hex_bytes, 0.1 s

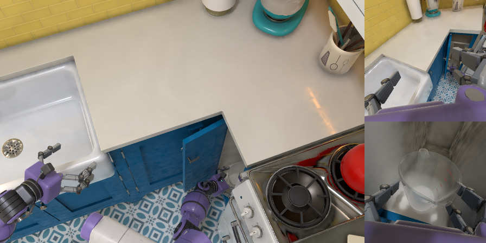R 273 1966 581, 75 54 39, 46 0 -89, 124. L -328 1116 397, 49 49 71, 82 1 -57, 128. Camera 2206, 0 91 42, 100 0 0

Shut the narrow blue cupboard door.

7D6809744800800800376800800800800800800000
